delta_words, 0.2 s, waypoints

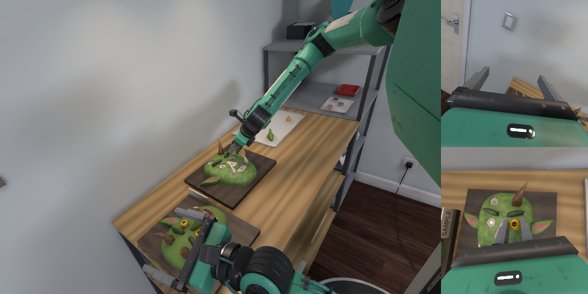R -21 580 811, -53 80 27, 44 -1 90, 24. L -161 403 275, -89 7 44, 42 -23 88, 110. Base. Camera 688, -7 57 82, 99 13 0

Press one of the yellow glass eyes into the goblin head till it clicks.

R left 4 down 10 near 5 ccw 1 close 24 L right 0 tipaway 0 B500500500
